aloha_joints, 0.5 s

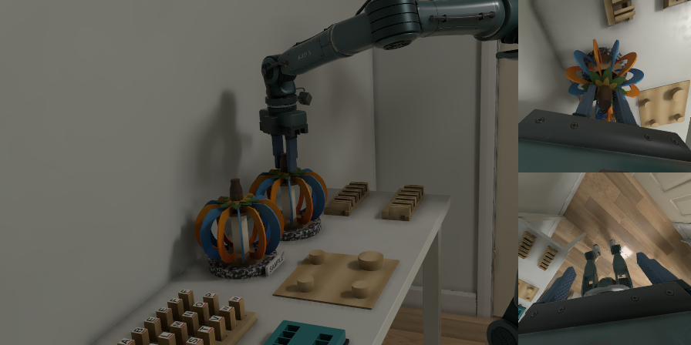R joints 112 29 -81 111 -64 101 -94, 345 -72 406, 0 0 -100, 0 -100 0, 110. L joints 53 97 -72 84 96 -72 -93, 314 621 154, 0 1 -100, -99 -16 0, 33. Torso joints 464. Base. Camera -858 1257 518, 87 -42 -27, -46 -89 -8
[0.923, 1.685, -1.253, 1.474, 1.670, -1.257, -1.624, 0.30, 1.962, 0.511, -1.408, 1.942, -1.116, 1.762, -1.637, 1.00, 0.464, 0.000, 0.000, 0.000]

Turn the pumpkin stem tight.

[0.904, 1.685, -1.233, 1.471, 1.674, -1.260, -1.112, 0.30, 1.962, 0.511, -1.408, 1.942, -1.116, 1.762, -1.637, 1.00, 0.464, 0.000, 0.000, 0.000]
